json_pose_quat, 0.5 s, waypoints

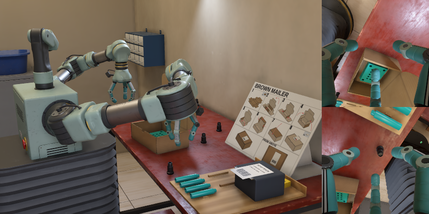R 430 -240 144, 0 0 -100, -98 21 0, 62, tips 0 -39 147, 34 20 147, -34 20 147. L 439 310 170, 0 0 -100, 55 83 0, 67, tips 0 41 144, 36 -20 144, -36 -20 144. Base. Camera -209 -1326 604, 44 86 -26, 88 -47 -3
{"right": {"position": [0.430, -0.240, 0.144], "rotation": [0.001, -0.629, 0.778, -0.001], "gripper": 0.062, "thumb": [0.000, -0.039, 0.147], "index": [0.034, 0.020, 0.147], "middle": [-0.034, 0.020, 0.147]}, "left": {"position": [0.439, 0.310, 0.170], "rotation": [0.001, 0.288, 0.958, 0.000], "gripper": 0.067, "thumb": [0.000, 0.041, 0.144], "index": [0.036, -0.020, 0.144], "middle": [-0.036, -0.020, 0.144]}, "base": [0.000, 0.000, 0.000]}

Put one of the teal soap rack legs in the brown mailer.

{"right": {"position": [0.417, -0.300, 0.112], "rotation": [-0.002, -0.453, 0.891, -0.001], "gripper": 0.043, "thumb": [0.000, -0.029, 0.145], "index": [0.024, 0.014, 0.145], "middle": [-0.023, 0.013, 0.145]}}
